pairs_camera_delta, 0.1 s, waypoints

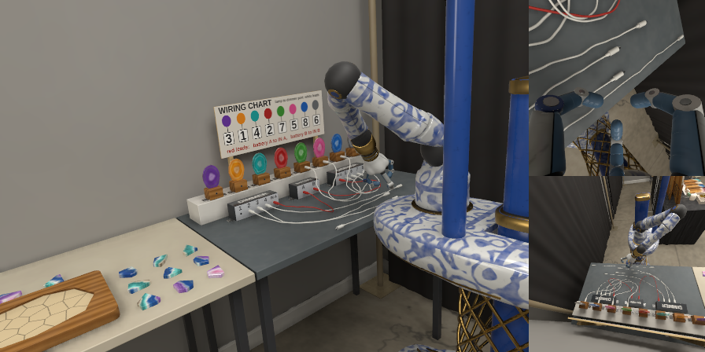R 461 27 1368, 54 66 53, 81 -24 -53, 42, tips 0 -29 132, 25 14 132, -25 14 133. Base. Camera 1347, -11 -96 -26

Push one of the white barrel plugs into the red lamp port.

position x=+15 y=+12 z=+3 rotation rx=-0.2 ry=+1.9 rz=+0.2 grip=+1 thumb thumb_x=+0 thumb_y=-1 thumb_z=+1 index index_x=+0 index_y=-1 index_z=+0 middle middle_x=+0 middle_y=+0 middle_z=+0 | base forward=+0 left=+0 turn_left=+0.0
